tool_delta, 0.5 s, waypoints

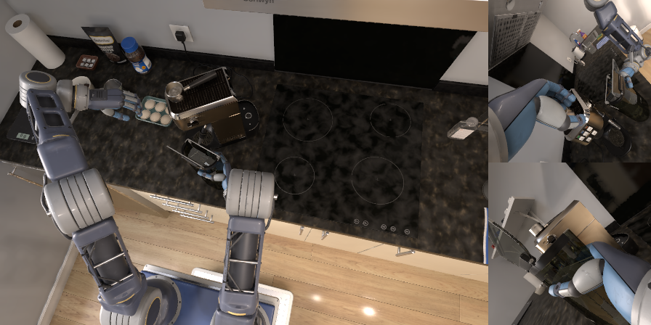R -231 901 355, -92 -14 37, 37 0 93, 59, tips 12 5 105, 16 77 107, 2 77 105, -12 76 102. L -390 686 424, 27 96 5, -95 27 -17, 29, tips 13 -18 105, 17 -60 105, 4 -60 105, -11 -61 103. Camera 1095, -11 93 36, 99 12 0

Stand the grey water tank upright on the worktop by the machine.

R487497509500500500486t506544488i501487501m502482497r501491500 L500499500500500500501t500500500i500500500m499500500
